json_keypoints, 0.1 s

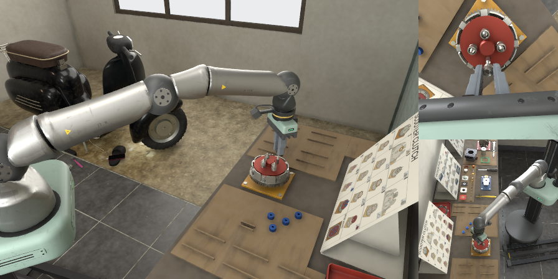R 774 13 906, 0 0 -100, 8 100 0, 16. Base. Camera 289 -692 1506, 28 78 -56, 94 -35 -3
{"arm": {"points": [774.0, 13.0, 1026.0, 772.5, -4.9, 906.0, 775.5, 31.1, 906.0]}, "base": [0.0, 0.0, 0.000]}

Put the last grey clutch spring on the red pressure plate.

{"arm": {"points": [773.3, 12.4, 1023.0, 772.0, -2.1, 903.0, 774.4, 27.0, 903.0]}}
